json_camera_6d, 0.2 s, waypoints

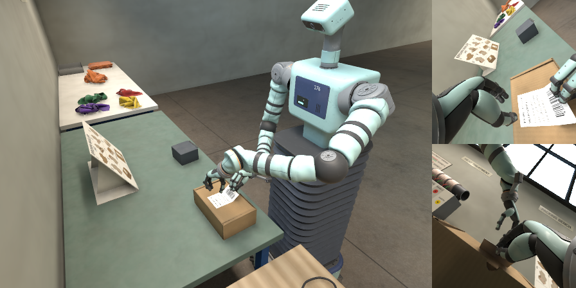R 75 190 1056, -54 79 -28, -50 -57 -65, 0, tips 13 36 103, 17 44 104, 4 44 105. L 0 176 985, 4 87 50, 86 22 -46, 31, tips 12 -18 104, 17 -61 105, 4 -61 105. Base. Camera 1576, -4 -87 -50
{"right": {"position": [0.075, 0.190, 1.056], "rotation": [0.677, 0.215, -0.704, -0.499, -0.568, -0.654], "gripper": 0.000, "thumb": [0.013, 0.036, 0.103], "index": [0.017, 0.044, 0.104], "middle": [0.004, 0.044, 0.105]}, "left": {"position": [0.000, 0.176, 0.985], "rotation": [0.504, -0.449, 0.738, 0.862, 0.217, -0.457], "gripper": 0.031, "thumb": [0.012, -0.018, 0.104], "index": [0.017, -0.061, 0.105], "middle": [0.004, -0.061, 0.105]}, "base": [0.000, 0.000, 0.000]}

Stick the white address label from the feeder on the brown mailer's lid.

{"right": {"position": [0.076, 0.193, 1.058], "rotation": [0.678, 0.216, -0.703, -0.500, -0.565, -0.656], "gripper": 0.000, "thumb": [0.014, 0.047, 0.099], "index": [0.017, 0.035, 0.101], "middle": [0.004, 0.039, 0.103]}, "left": {"position": [-0.005, 0.193, 1.002], "rotation": [0.512, -0.444, 0.736, 0.858, 0.225, -0.461], "gripper": 0.031, "thumb": [0.012, -0.017, 0.104], "index": [0.017, -0.061, 0.105], "middle": [0.004, -0.061, 0.105]}, "base": [0.000, 0.000, 0.000]}
